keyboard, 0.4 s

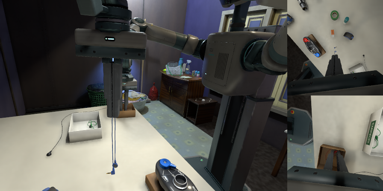R -89 351 749, 0 100 0, -95 0 -31, 13. L -60 151 319, 0 100 0, -100 0 3, 1. Camera 383, 2 33 94, 100 -5 0

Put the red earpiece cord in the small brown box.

R> r32 w1 z19 L> z3
